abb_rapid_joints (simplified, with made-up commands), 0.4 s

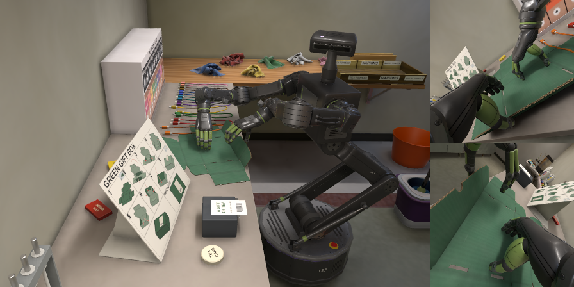R joints 69 19 -53 70 85 -81 -42, 553 -37 17, 1 1 -100, 10 99 1, 80, tips 15 0 125, 21 95 125, 4 96 125, -12 94 122, -28 95 107. L joints 111 28 -109 132 44 -90 112, 446 71 73, 33 4 -94, -94 -5 -33, 69, tips 14 -3 124, 21 -86 126, 4 -87 125, -12 -87 122, -28 -88 109. Torso joints 241. Base. Camera 802 1370 804, -17 -86 -49, -98 19 2
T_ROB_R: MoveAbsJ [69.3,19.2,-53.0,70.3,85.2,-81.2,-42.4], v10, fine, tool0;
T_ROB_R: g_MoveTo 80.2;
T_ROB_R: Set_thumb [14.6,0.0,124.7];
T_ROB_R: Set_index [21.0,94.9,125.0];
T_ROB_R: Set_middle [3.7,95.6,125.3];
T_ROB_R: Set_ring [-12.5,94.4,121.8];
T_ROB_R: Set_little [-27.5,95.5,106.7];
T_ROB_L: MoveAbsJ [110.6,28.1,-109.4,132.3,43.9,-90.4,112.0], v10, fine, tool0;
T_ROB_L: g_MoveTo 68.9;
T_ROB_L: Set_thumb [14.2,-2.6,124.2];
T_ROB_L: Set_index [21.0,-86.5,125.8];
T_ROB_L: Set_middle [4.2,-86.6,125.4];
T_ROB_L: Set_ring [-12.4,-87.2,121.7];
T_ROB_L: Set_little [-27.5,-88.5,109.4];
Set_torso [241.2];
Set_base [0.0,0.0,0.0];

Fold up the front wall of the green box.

T_ROB_R: MoveAbsJ [68.5,18.8,-53.7,69.4,84.8,-81.1,-42.9], v30, fine, tool0;
T_ROB_R: g_MoveTo 86.3;
T_ROB_R: Set_thumb [15.8,-0.1,124.1];
T_ROB_R: Set_index [21.0,94.4,124.7];
T_ROB_R: Set_middle [3.1,105.7,126.0];
T_ROB_R: Set_ring [-12.4,94.4,121.7];
T_ROB_R: Set_little [-27.4,95.5,106.6];
T_ROB_L: MoveAbsJ [109.7,29.6,-108.5,117.9,51.3,-78.6,99.2], v150, fine, tool0;
T_ROB_L: g_MoveTo 48.6;
T_ROB_L: Set_thumb [15.7,-15.4,124.5];
T_ROB_L: Set_index [20.9,-86.7,125.8];
T_ROB_L: Set_ring [-12.5,-87.6,121.6];
T_ROB_L: Set_little [-27.1,-89.3,108.9];
Set_torso [240.3];
Set_base [0.1,0.0,0.0];
